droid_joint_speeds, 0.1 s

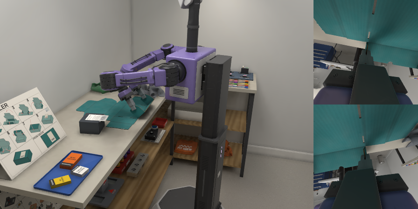R joints 89 22 73 86 -26 -123 88, 412 -102 70, -50 -23 -83, 31 -95 7, 2. L joints 85 38 78 102 -32 -107 106, 363 106 71, -54 -5 -84, 17 -98 -5, 2. Torso joints 789. Base. Camera -545 1547 768, 43 -82 -37, -88 -47 1

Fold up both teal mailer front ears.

[0.08, 0.44, 0.21, 0.84, -0.72, 0.55, 0.08, 1.00, 0.17, 0.20, 0.00, 0.64, -0.58, 0.40, 0.24, 1.00, 0.001, 0.000, 0.000, 0.00]
